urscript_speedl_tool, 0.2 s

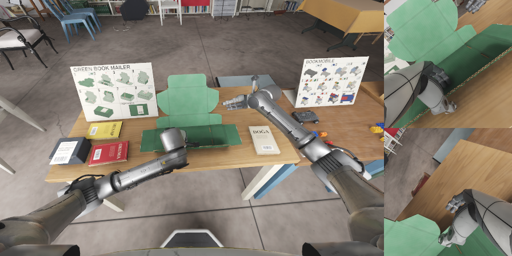R 185 556 633, -89 43 19, 44 66 61, 67, tips 12 9 134, 25 92 136, 6 93 136, -11 94 131. L -42 660 416, 6 100 -6, 0 -6 -100, 48, tips 13 -19 135, 25 -83 135, 7 -82 135, -12 -83 131. Base. Head 0 50. Camera 681, 0 77 64, 100 0 0

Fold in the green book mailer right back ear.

speedl(in_tool([-0.026, 0.015, 0.016, -0.05, -0.41, -0.54]), a=5) # right
rq_move(126) # right
set_thumb([0.003, 0.031, -0.002]) # right
set_index([-0.002, -0.018, 0.000]) # right
set_middle([0.000, -0.006, -0.003]) # right
set_ring([0.000, 0.000, 0.000]) # right
speedl(in_tool([0.000, 0.000, 0.000, 0.00, 0.00, 0.00]), a=5) # left
rq_move(115) # left
set_thumb([0.000, 0.000, 0.000]) # left
set_index([0.000, 0.000, 0.000]) # left
set_middle([0.000, 0.000, 0.000]) # left
set_ring([0.000, 0.000, 0.000]) # left
set_base([0.000, 0.000, 0.00])
set_head([0.00, 0.00])
